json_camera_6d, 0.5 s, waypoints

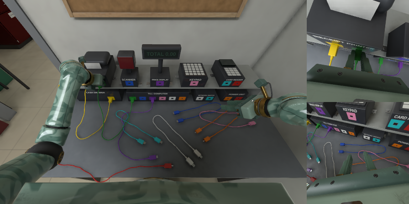R 332 14 531, -36 -3 93, 85 -43 31, 35. L -289 -95 639, 0 6 100, 100 0 -1, 18. Base. Head 0 53. Camera 629, 0 -60 -80
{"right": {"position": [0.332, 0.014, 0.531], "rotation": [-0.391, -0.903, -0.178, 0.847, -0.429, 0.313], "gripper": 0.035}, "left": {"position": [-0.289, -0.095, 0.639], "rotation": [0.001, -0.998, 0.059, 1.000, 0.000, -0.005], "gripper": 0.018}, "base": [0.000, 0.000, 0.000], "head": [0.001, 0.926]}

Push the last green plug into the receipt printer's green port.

{"right": {"position": [0.332, 0.012, 0.533], "rotation": [-0.391, -0.904, -0.175, 0.847, -0.428, 0.314], "gripper": 0.035}, "left": {"position": [-0.289, -0.095, 0.636], "rotation": [-0.002, -0.999, 0.050, 1.000, -0.002, -0.002], "gripper": 0.038}, "base": [0.001, 0.000, -0.001], "head": [0.000, 0.926]}
